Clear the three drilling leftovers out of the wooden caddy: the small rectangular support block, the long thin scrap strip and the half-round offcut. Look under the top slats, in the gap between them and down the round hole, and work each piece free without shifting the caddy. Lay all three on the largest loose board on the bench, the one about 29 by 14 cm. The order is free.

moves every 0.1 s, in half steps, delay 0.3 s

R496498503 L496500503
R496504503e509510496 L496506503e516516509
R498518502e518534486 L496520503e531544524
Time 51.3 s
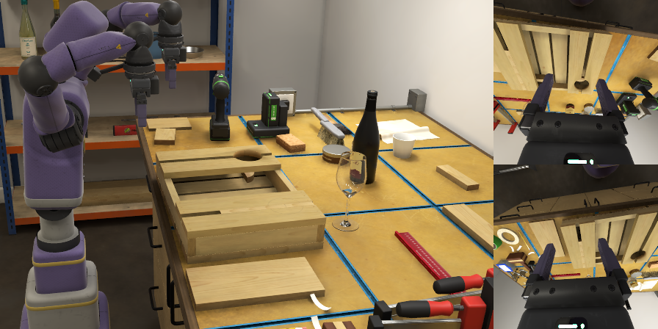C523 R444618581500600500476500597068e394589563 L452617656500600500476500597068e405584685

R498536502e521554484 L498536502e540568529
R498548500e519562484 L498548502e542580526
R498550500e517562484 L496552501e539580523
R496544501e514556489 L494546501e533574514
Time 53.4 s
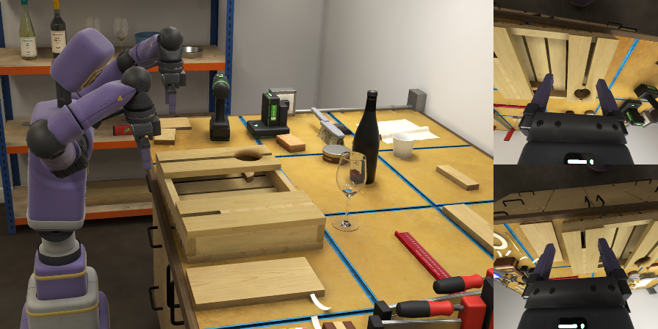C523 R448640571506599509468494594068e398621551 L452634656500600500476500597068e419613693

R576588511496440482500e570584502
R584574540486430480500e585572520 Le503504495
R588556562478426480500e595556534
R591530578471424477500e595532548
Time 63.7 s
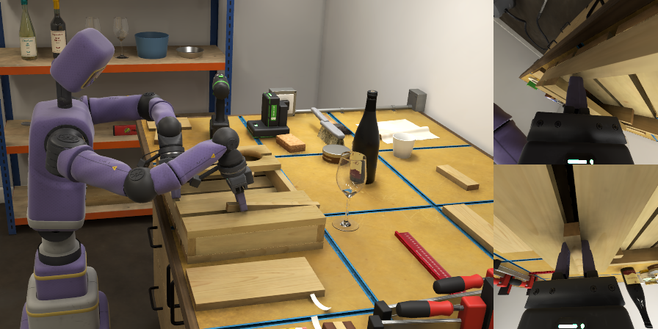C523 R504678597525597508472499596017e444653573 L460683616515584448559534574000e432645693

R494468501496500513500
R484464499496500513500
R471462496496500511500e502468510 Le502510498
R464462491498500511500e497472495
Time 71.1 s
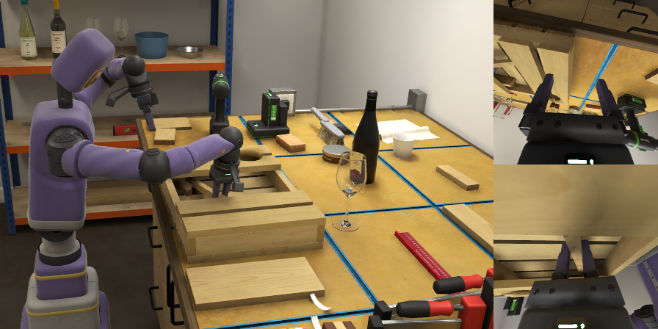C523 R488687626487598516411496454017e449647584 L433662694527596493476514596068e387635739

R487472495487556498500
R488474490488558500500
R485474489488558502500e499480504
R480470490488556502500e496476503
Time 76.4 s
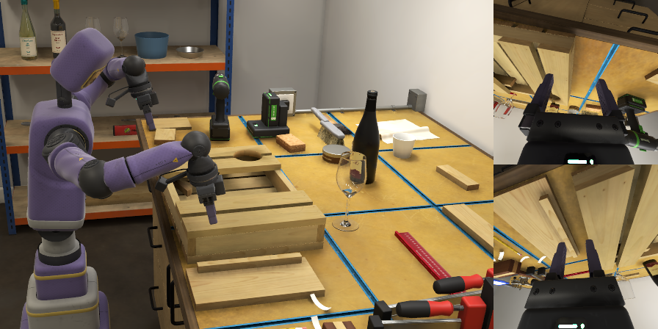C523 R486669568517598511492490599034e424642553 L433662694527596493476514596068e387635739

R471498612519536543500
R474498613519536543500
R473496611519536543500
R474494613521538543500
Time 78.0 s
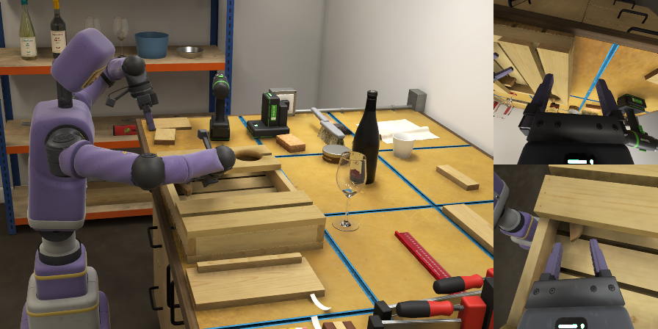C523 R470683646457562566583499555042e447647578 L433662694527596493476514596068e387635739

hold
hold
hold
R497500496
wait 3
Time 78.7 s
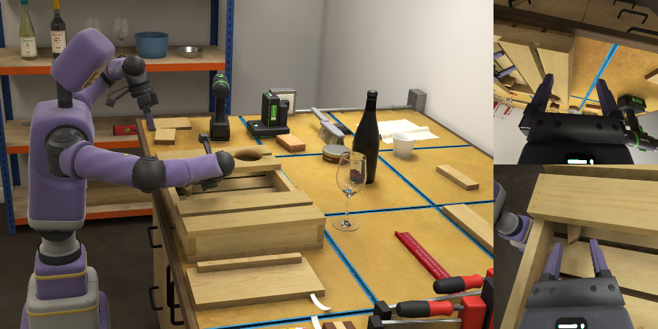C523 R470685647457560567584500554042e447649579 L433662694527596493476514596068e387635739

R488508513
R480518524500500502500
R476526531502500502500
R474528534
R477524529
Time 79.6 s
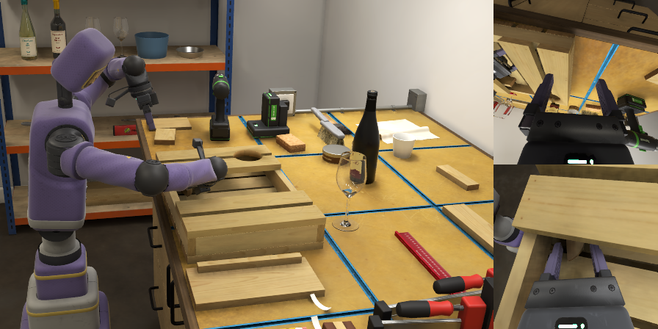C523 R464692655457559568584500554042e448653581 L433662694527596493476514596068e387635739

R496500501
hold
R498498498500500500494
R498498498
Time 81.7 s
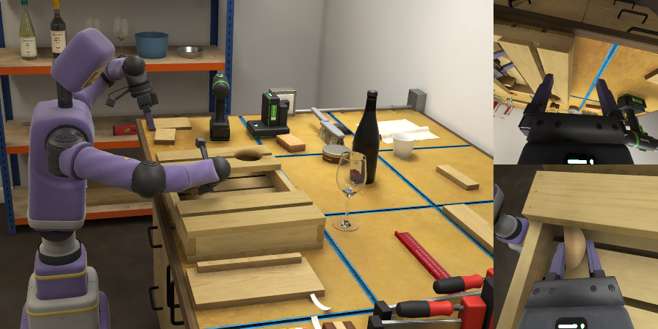C523 R467689648457559569585500553031e447652578 L433662694527596493476514596068e387635739

R503426475
R506422468
R504436471e500472502
R502456479
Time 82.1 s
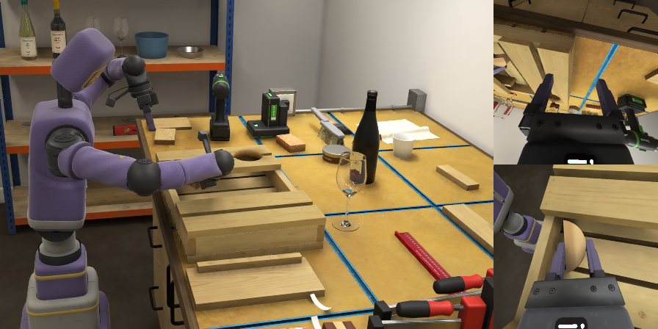C523 R469679642457559568585500553031e445649575 L433662694527596493476514596068e387635739

R500476490
hold
hold
hold
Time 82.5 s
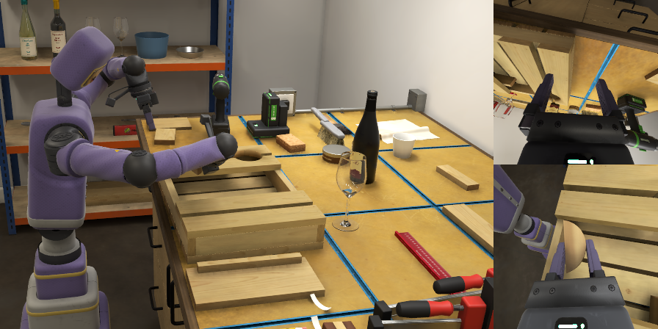C523 R471667636457559568585500553031e444644573 L433662694527596493476514596068e387634739

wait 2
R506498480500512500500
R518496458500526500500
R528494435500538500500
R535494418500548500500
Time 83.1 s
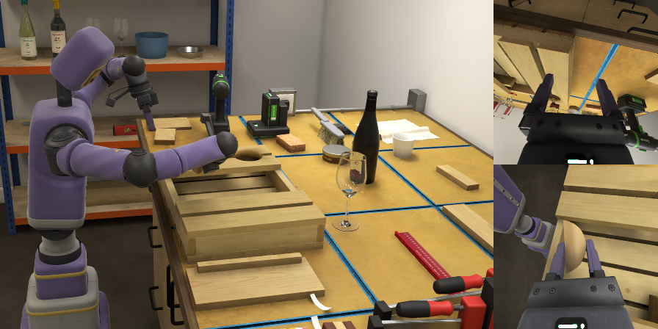C523 R471667636457559568585500553031e444643573 L433662694527596493476514596068e387634739

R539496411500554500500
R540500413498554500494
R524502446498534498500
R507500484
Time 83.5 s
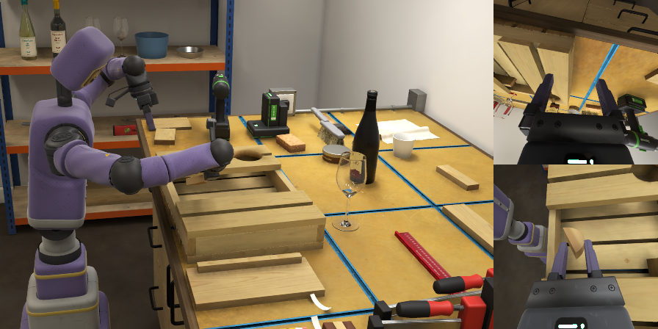C523 R478666623477558578596500528025e437644563 L433662694527596493476514596068e387634739

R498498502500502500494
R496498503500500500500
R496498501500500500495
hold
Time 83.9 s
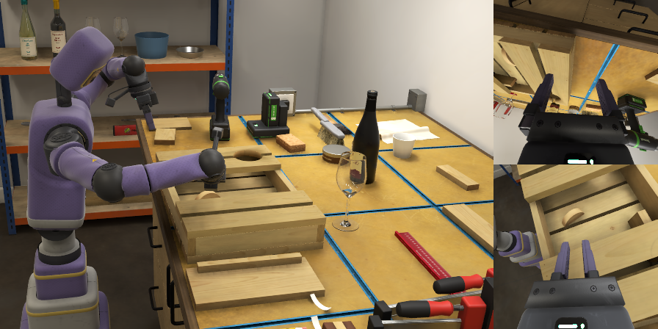C523 R483666610498559581600500503019e430645557 L433662694527596493476514596068e387634739

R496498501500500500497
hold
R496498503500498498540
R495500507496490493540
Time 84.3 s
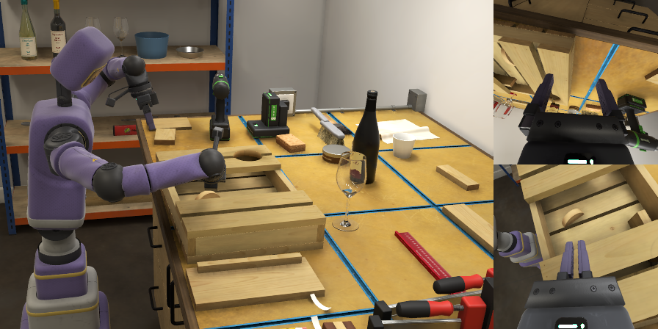C523 R483666610498559581600500502007e430645557 L433662694527596493476514596068e387634739

R492502512491482485540
R489502518487470478530
R488502523484462471500
R489504525484460469500
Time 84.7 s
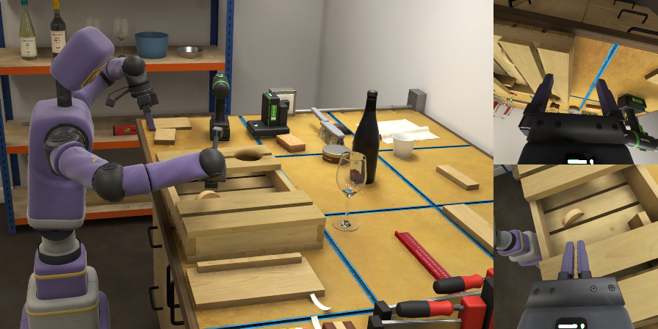C523 R483666611497560580600498506012e431645558 L433662694527596493476514596068e387634739

R489504525484458469500
R488502523483458467500
R488502523481458467500
R488504523482458469500
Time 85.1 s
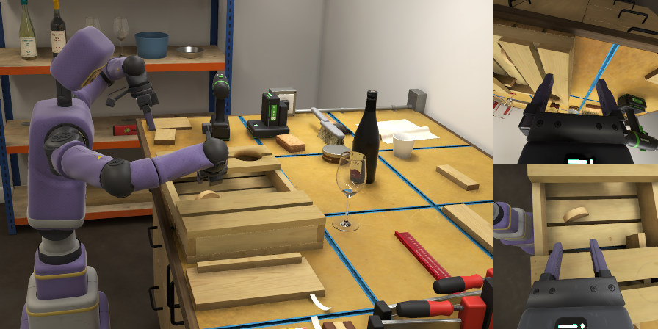C523 R482667615490569571593480532042e434644561 L433662694527596493476514596068e387634739

R490504522484458469500
R490502522484458469500
R493502524484460469500e515482524
R493504524484458469500
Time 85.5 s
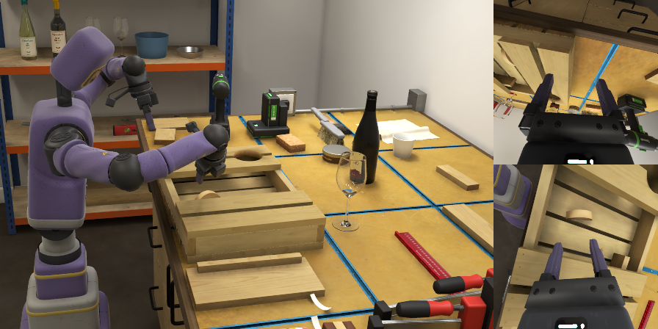C523 R480668620487581557570466563042e438642565 L433662694527596493476514596068e387634739

R492504522484458469500
R492504522483458467500
R492506522483460467500
R494508522482460469500
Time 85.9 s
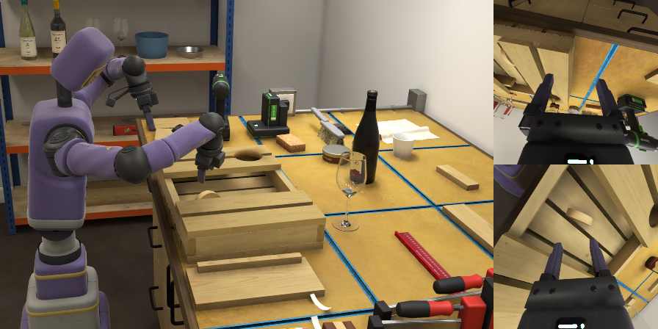C523 R479669626492590543537463585042e440639569 L433662694527596493476514596068e387634739

R494512522482458469500
R494518524484458469500
R494526524484458469500
R494536522484458469500
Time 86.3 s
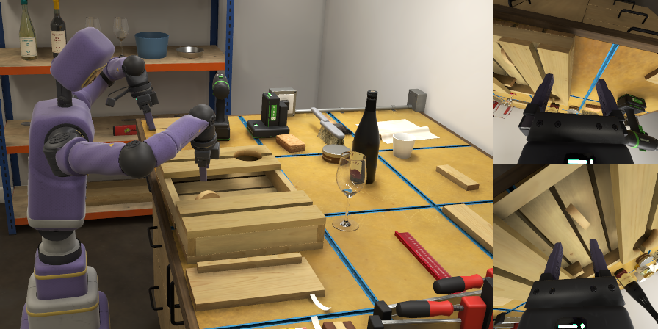C523 R478671631504595529499471596042e442637573 L433662694527596493476514596068e387634739

R494542522484462471500
R495536517487470476500
R496526513493478483500
R497514505496488493500e503500505
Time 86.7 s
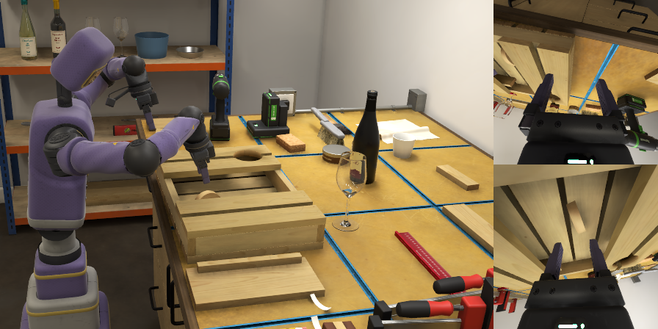C523 R477677636520596521463488592042e444638575 L433662694527596493476514596068e387634739

hold
hold
hold
R503516504
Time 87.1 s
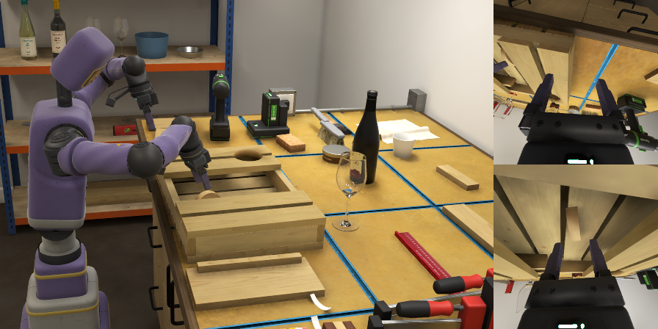C523 R477683639529594518446500584042e445639577 L433662694527596493476514596068e387634739

R509532506
R511538506
R511538506
R507530505502500498500
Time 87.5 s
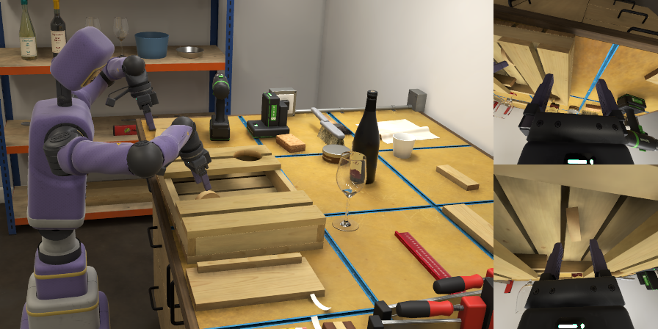C523 R477685639529594518446500584042e445640577 L433662694527596493476514596068e387634739

R503520504
R500510500
hold
hold
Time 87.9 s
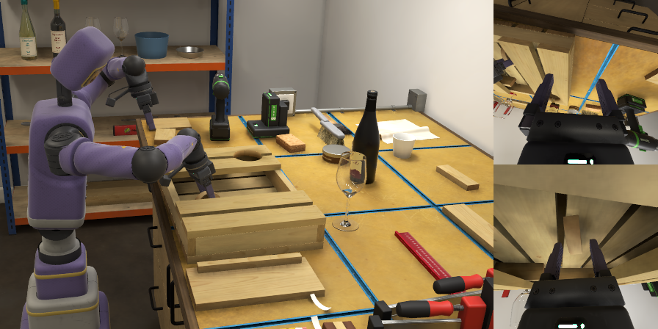C523 R480693641529594519446500584042e447644579 L433662694527596493476514596068e387634739

R498498498500500500460
R498498498500500500460
R498498498500500500460
hold
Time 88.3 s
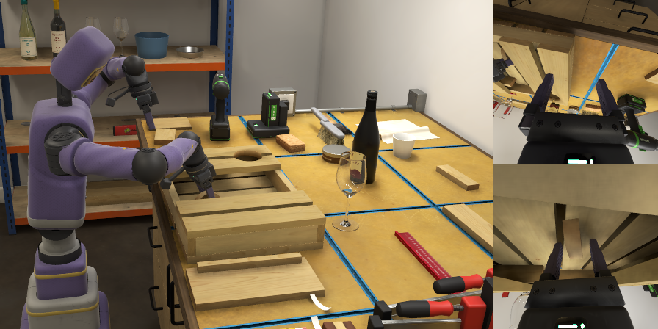C523 R480694641529594519446500584042e447644579 L433662694527596493476514596068e387634739

hold
hold
R498496498
R498482498
R498466498
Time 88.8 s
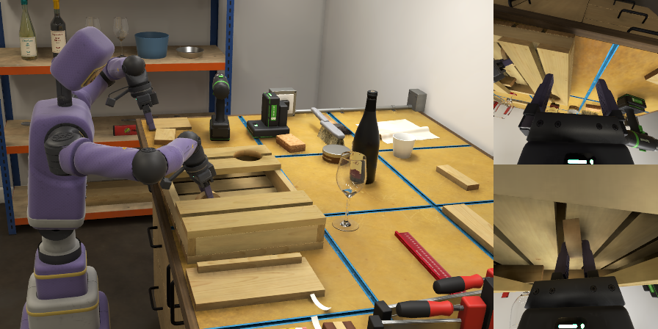C523 R480694641529594519446500584019e447644579 L433662694527596493476514596068e387634739

R497452496
R500442490
R502432481
R505428473e487468488
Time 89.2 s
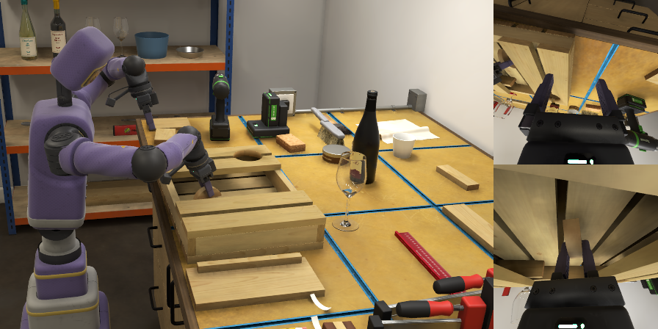C523 R480689641529594519446500584018e447643579 L433662694527596493476514596068e387634739

R505442475
R503460483
R500480492
R499492496
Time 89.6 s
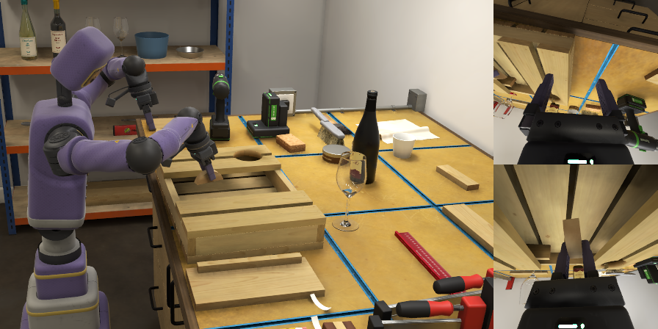C523 R481675636529594519446500584018e445637577 L433662694527596493476514596068e387634739

R498498498
hold
R497500495
R499498476500506500500
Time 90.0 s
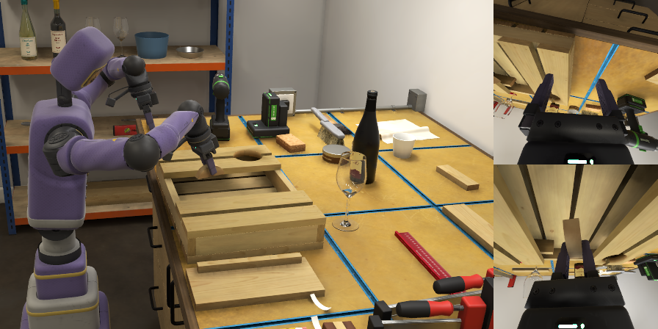C523 R482671635529594519446500584018e444635576 L433662694527596493476514596068e387634739

R502496451500510500500
R505494422500514500500
R507494401500520500500
R507494393498522500500
R507496393498522500500
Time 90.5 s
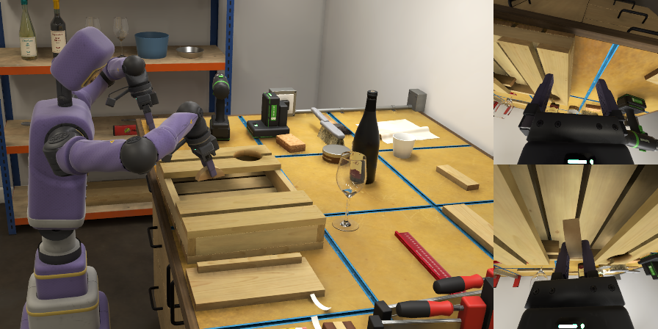C523 R482671630530594518449500586018e442636572 L433662694527596492476514596068e387634739

R508498394500522498500
R507500393498522498500
R507500393498522500500
R507502393498522500500
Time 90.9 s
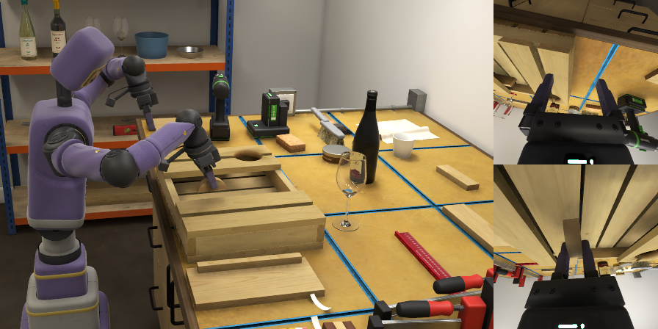C523 R485670607532594513463499593018e433639560 L433662694527596493476514596068e387634739

R507502393498522500500
R507500393500522498500
R505500393500522498500
R505500393498522500500
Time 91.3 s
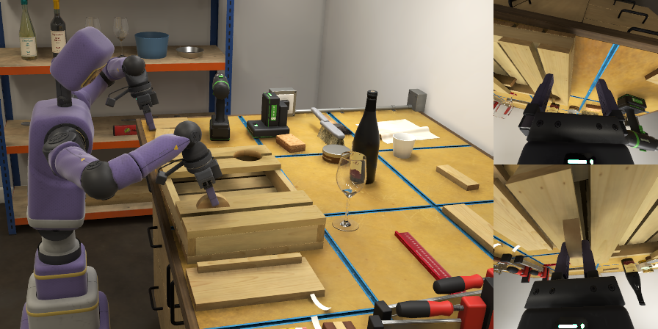C523 R487670584534594508479500598018e424643553 L433662694527596493476514596068e387634739

R508500394498522500500
R508502396498522498500
R506512399498522498500e512494508
R504526409498520498500e516492509
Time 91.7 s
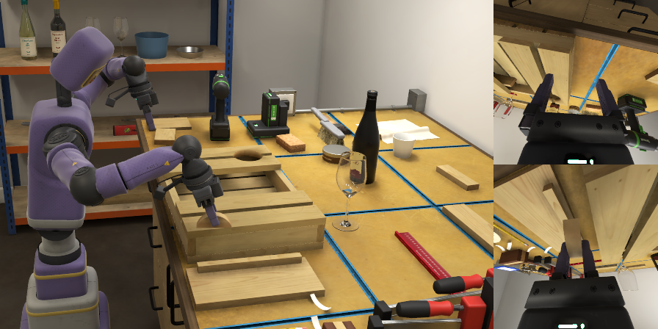C523 R489670560535594503495499600018e420645550 L433662694527596493476514596068e387634739

R504550436498514498500
R502572467498508498500
R500578488
R498572498
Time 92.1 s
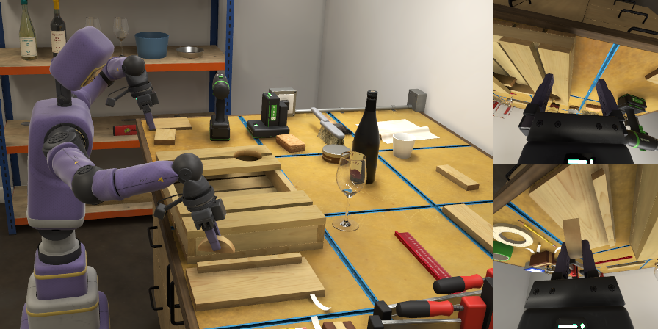C523 R491674538535594497511499599018e421644551 L433662694527596493476514596068e387634739

R496552503
R496530503500500500513
R495512503
hold
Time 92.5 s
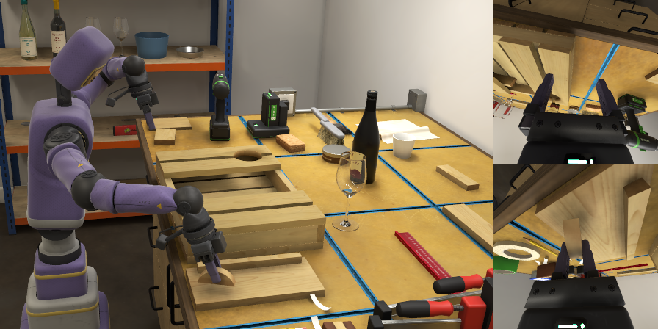C523 R492690533535593495514500599018e420648551 L433662694527596493476514596068e387634739

R496498501
hold
hold
hold
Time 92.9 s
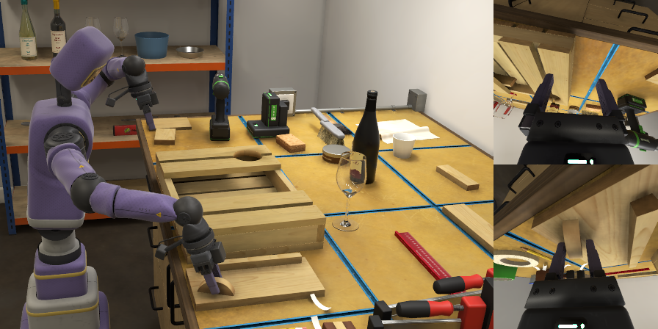C523 R491695533535593495514500599031e420649550 L433662694527596493476514596068e387634739

hold
hold
R497496507
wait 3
R496474503
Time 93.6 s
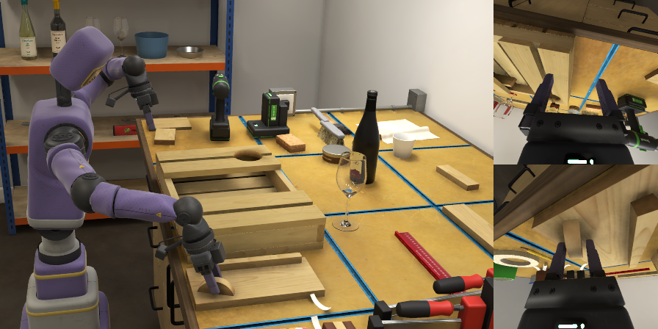C523 R491695533535593495514500599031e420649550 L433662694527596493476514596068e387634739

R496448503
R498424502
R499410506500500500512
R505412527504508501500
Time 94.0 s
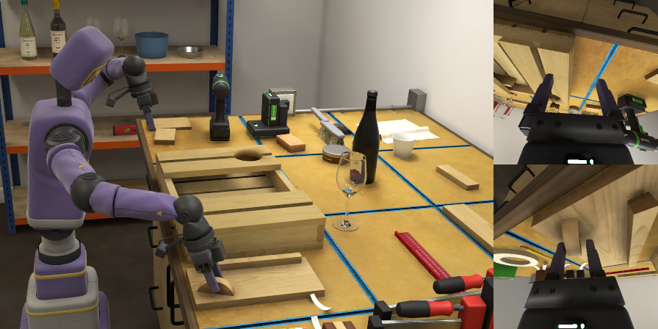C523 R491693533535593495514500599031e420648550 L433662694527596493476514596068e387634739

R513426553508518500500
R522454577512526500500
R525480595516530499500e526484519
R528494600516532501500e531484524
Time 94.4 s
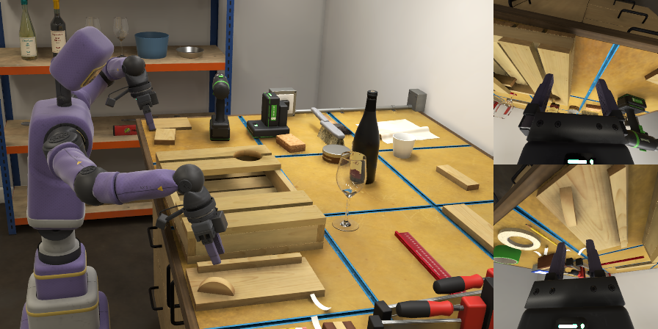C523 R492675536535594496516498599031e423644552 L433662694527596493476514596068e387634739

R528496600516534501500
R527498603518534498500
R527498603518532498500
R529498602518532500500
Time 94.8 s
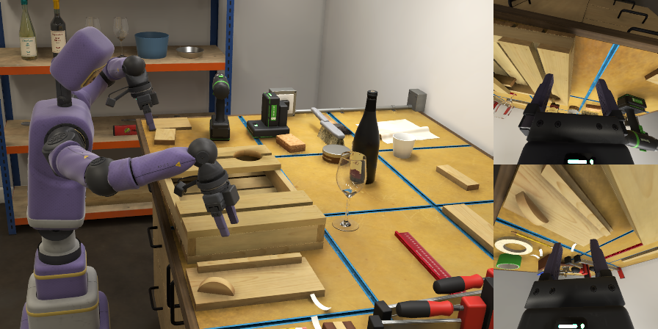C523 R498669555534594498538489592043e428641556 L433662694527596493476514596068e387634739

R529498602518534500500
R529498602518534498500
R529498602518532498500e541488561
R528498600518532500500e538486570
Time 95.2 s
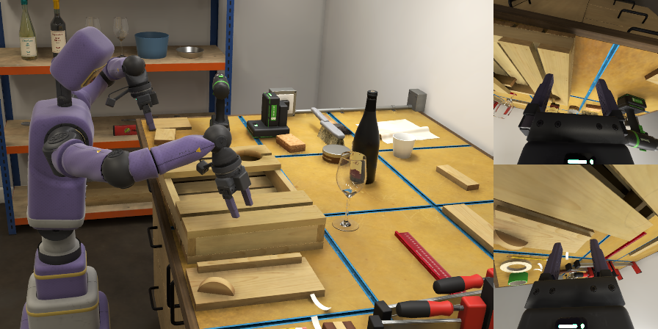C523 R505668577534594501560478577043e436639563 L433662694527596493476514596068e387634739

R528498598518532498500
R527504597518532498500
R524514591516530499500
R520528580514526499500
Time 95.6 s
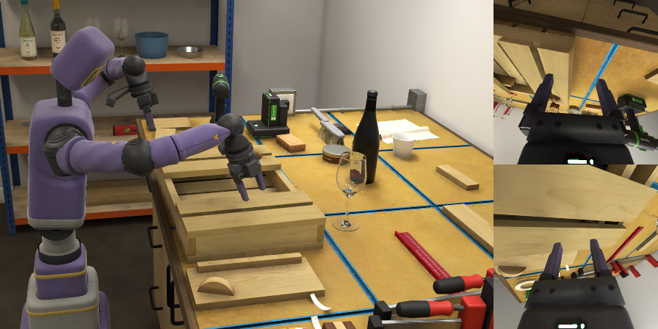C523 R512668599534594505577469556043e444636576 L433662694527596493476514596068e387634739

R517536564512522500500
R514536548510516498500
R507530535506512499500
R502518518504506499500
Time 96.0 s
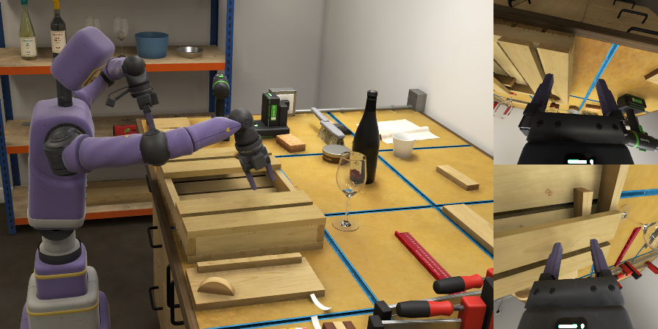C523 R518672619535593508587464533043e450637591 L433662694527596493476514596068e387634739

hold
hold
hold
hold
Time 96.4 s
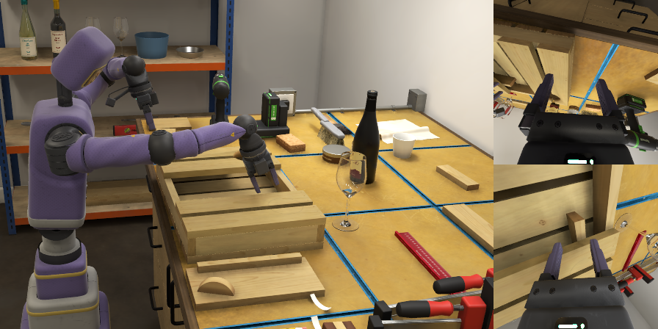C523 R521678627536593509590463523043e452641599 L433662694527596493476514596068e387634739

hold
R491500496
R491500494
R493500495
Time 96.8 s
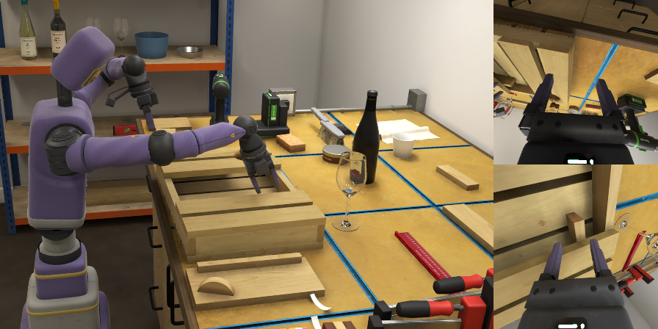C523 R521678627536593509590462523043e452641599 L433662694527596493476514596068e387634739

hold
hold
hold
R496518499500500502500
R496536499498500502500
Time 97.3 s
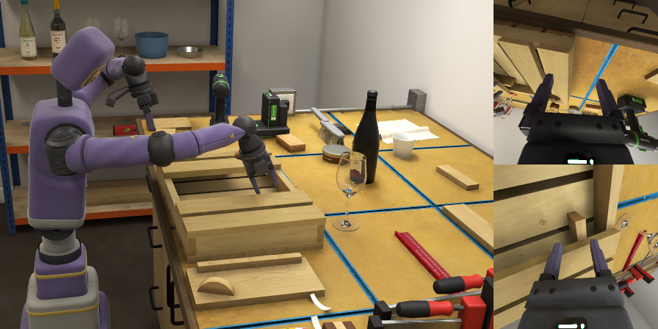C523 R520678626536593509590462523043e452641598 L433662694527596493476514596068e387634739

R496536499498500502500
R494528501
R491518506
R486512513
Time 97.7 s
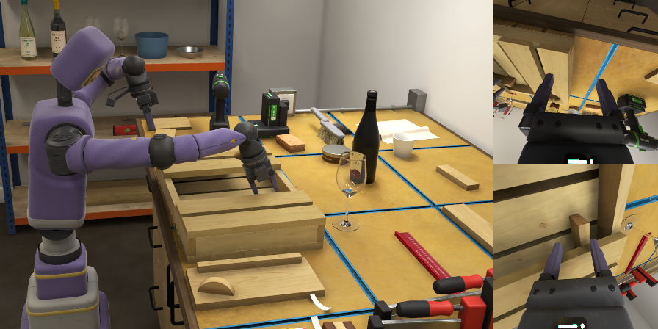C523 R521683626535593509590464524043e452643599 L433662694527596493476514596068e387634739

R481506526
R475506540500500502500
R473506546
R473504548e503494526
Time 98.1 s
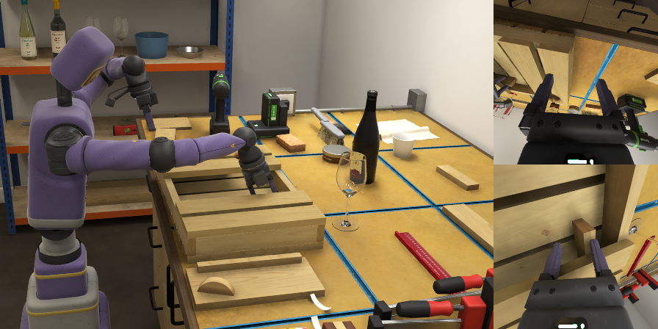C523 R519687629535593509590464523044e452645599 L433662694527596493476514596068e387634739

R473504548
R473504548499498504500
R473504546
R471506549
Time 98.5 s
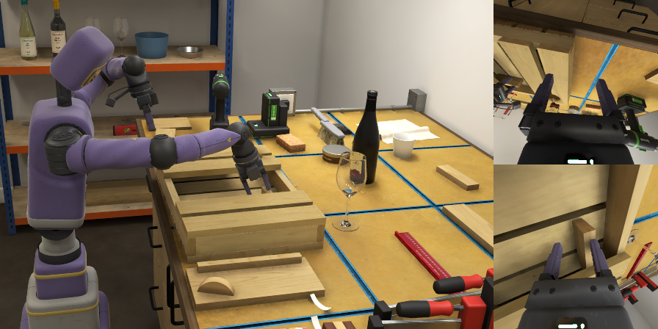C523 R515687638535593509590464523044e452644601 L433662694527596493476514596068e387634739

R471502549
R476496544
R490482520493500497500
R502470491488498492500
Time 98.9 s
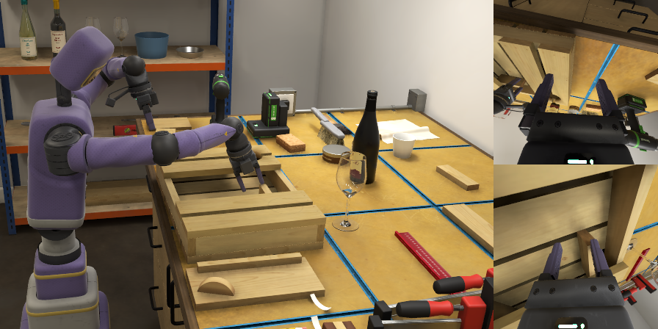C523 R510687648534594508591465523044e452643605 L433662694527596493476514596068e387634739

R513472473483498485500
R518480470478496482500
R515488475479496486500
R509490482485498489500
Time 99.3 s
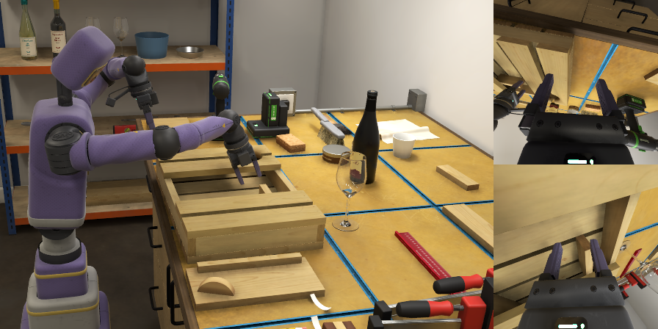C523 R510683651538593503589463527043e452641610 L433662695527596492476514596068e387634739

R502494489493500493500
R499498494
hold
hold
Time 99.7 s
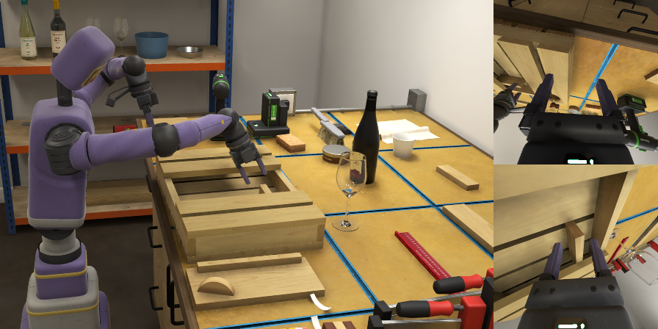C523 R514680647547588491584458534043e451640610 L433662694527596492476514596068e387634739

R495498497
hold
hold
R497498495
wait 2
R495500497
